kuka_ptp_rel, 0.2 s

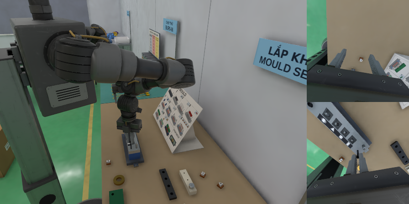R joints 76 7 -123 127 -69 -32 -11, 284 -116 131, 0 1 -100, 62 -78 0, 9. L joints 86 36 -124 109 -56 -14 48, 440 275 143, 0 0 -100, 93 -37 0, 68. Torso joints 912. Base. Camera -53 -774 728, 52 72 -46, 81 -59 0

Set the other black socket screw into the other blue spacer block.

R: PTP_REL {A1 -0.67, A2 0.14, A3 -0.18, A4 -0.84, A5 0.33, A6 -0.41, A7 -0.94}
R: GRIP(0.3)
